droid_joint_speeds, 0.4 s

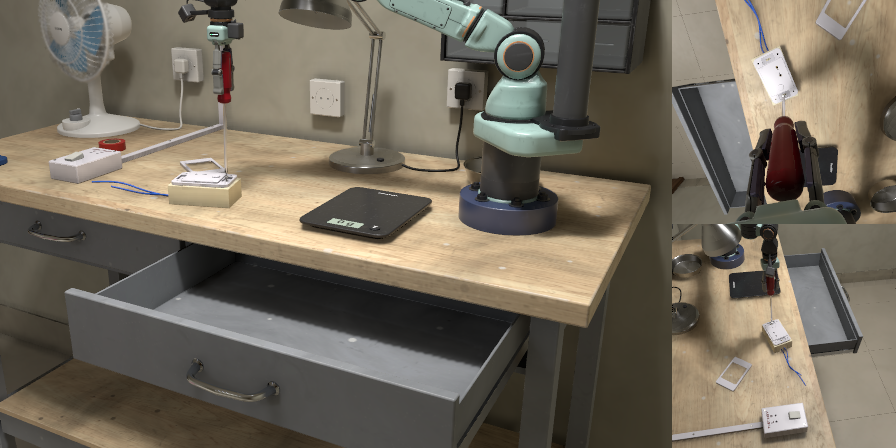R joints 32 61 -5 30 -65 85 -112, 455 -239 378, 2 -1 -100, -59 -80 0, 27. Camera 658 1141 617, -27 -90 -35, -96 29 0

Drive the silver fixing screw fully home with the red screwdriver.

[0.01, 0.05, 0.03, -0.03, 0.09, 0.02, -0.03, 1.00]
